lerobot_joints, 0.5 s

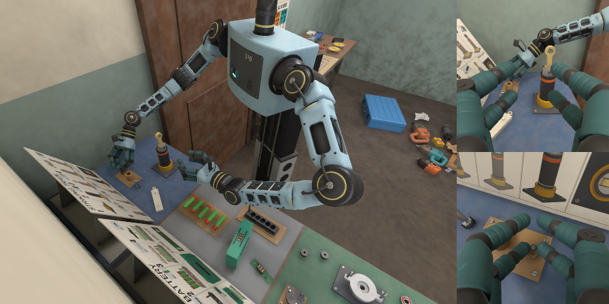R joints 29 31 -41 58 -87 34 -155, 610 -192 917, 55 56 -62, 71 -70 -1, 5, tips 19 -10 131, 19 12 131, -19 12 131, -19 -11 131. L joints 30 65 -84 113 -146 -32 -82, 379 65 1079, 42 -91 0, -91 -42 0, 36, tips 18 26 131, 19 -26 131, -19 -26 131, -19 26 131. Torso joints 887. Base. Camera 537 637 1675, -36 -63 -69, -88 48 2
{"right_j1.pos": 29.3, "right_j2.pos": 30.6, "right_j3.pos": -40.6, "right_j4.pos": 58.3, "right_j5.pos": -86.6, "right_j6.pos": 34.3, "right_j7.pos": -155.4, "right_grip.pos": 5, "right_thumb_x.pos": 18.9, "right_thumb_y.pos": -10.0, "right_thumb_z.pos": 131.1, "right_index_x.pos": 18.6, "right_index_y.pos": 11.6, "right_index_z.pos": 130.6, "right_middle_x.pos": -18.6, "right_middle_y.pos": 11.7, "right_middle_z.pos": 131.0, "right_ring_x.pos": -18.6, "right_ring_y.pos": -10.8, "right_ring_z.pos": 131.4, "left_j1.pos": 30.3, "left_j2.pos": 65.0, "left_j3.pos": -83.5, "left_j4.pos": 113.2, "left_j5.pos": -146.1, "left_j6.pos": -31.7, "left_j7.pos": -82.0, "left_grip.pos": 32, "left_thumb_x.pos": 18.3, "left_thumb_y.pos": 25.9, "left_thumb_z.pos": 130.5, "left_index_x.pos": 18.6, "left_index_y.pos": -26.0, "left_index_z.pos": 130.9, "left_middle_x.pos": -18.6, "left_middle_y.pos": -25.9, "left_middle_z.pos": 131.1, "left_ring_x.pos": -18.6, "left_ring_y.pos": 25.8, "left_ring_z.pos": 130.9, "t1.pos": 886.7, "forward.pos": 0.0, "left.pos": 0.0, "turn_left.pos": 0.0}

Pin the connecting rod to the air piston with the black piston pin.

{"right_j1.pos": 29.3, "right_j2.pos": 30.6, "right_j3.pos": -40.6, "right_j4.pos": 58.3, "right_j5.pos": -86.6, "right_j6.pos": 34.2, "right_j7.pos": -155.4, "right_grip.pos": 0, "right_thumb_x.pos": 19.0, "right_thumb_y.pos": -5.0, "right_thumb_z.pos": 131.1, "right_index_x.pos": 18.6, "right_index_y.pos": 6.5, "right_index_z.pos": 130.6, "right_middle_x.pos": -18.6, "right_middle_y.pos": 8.5, "right_middle_z.pos": 130.4, "right_ring_x.pos": -18.6, "right_ring_y.pos": -6.4, "right_ring_z.pos": 129.8, "left_j1.pos": 30.3, "left_j2.pos": 65.0, "left_j3.pos": -83.5, "left_j4.pos": 113.2, "left_j5.pos": -146.1, "left_j6.pos": -31.7, "left_j7.pos": -81.9, "left_grip.pos": 32, "left_thumb_x.pos": 18.3, "left_thumb_y.pos": 26.5, "left_thumb_z.pos": 130.5, "left_index_x.pos": 18.6, "left_index_y.pos": -25.8, "left_index_z.pos": 131.0, "left_middle_x.pos": -18.6, "left_middle_y.pos": -27.0, "left_middle_z.pos": 130.8, "left_ring_x.pos": -18.6, "left_ring_y.pos": 26.6, "left_ring_z.pos": 130.5, "t1.pos": 886.7, "forward.pos": 0.1, "left.pos": -0.1, "turn_left.pos": 0.0}
